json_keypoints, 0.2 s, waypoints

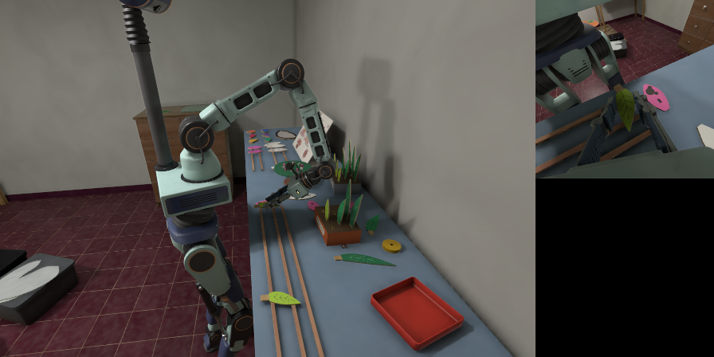R 282 3 882, -62 51 -60, 57 81 11, 38. Base. Camera -93 -897 1460, 34 83 -43, 92 -40 -4
{"arm": {"points": [356.2, -58.3, 954.6, 265.9, -20.8, 879.4, 298.6, 26.1, 885.4]}, "base": [0.0, 0.0, 0.000]}

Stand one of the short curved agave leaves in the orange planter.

{"arm": {"points": [376.1, -64.5, 1031.5, 299.0, -41.0, 939.2, 300.2, 2.9, 962.8]}, "base": [0.2, -0.3, 0.000]}
